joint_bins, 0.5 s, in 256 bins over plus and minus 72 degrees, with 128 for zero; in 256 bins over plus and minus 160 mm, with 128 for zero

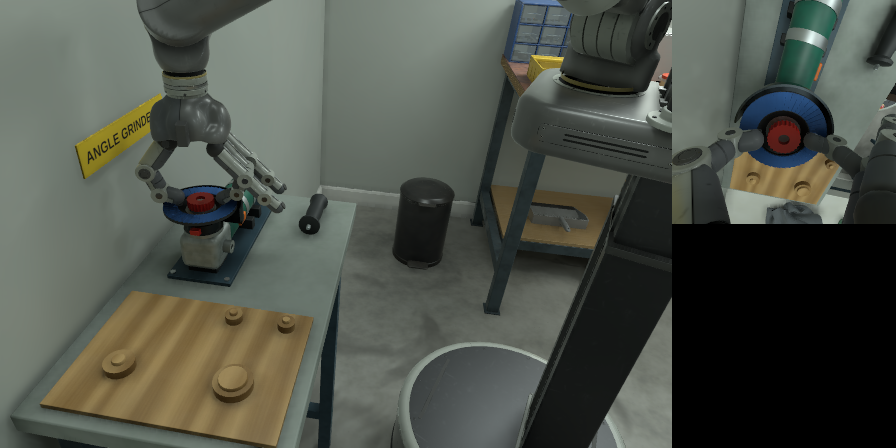R joints -66 62 -41 70 -118 -74 9, 553 476 131, 0 0 -100, -83 -56 0, 48, tips 0 -37 158, 30 123 158, 0 35 160, -30 122 159. Torso joints 877. Camera 53 947 512, 40 -74 -53, -87 -50 4

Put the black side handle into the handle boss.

127 126 127 129 127 126 129 80 128 128 128 128 128 128 128 128 128 128 128 128 128
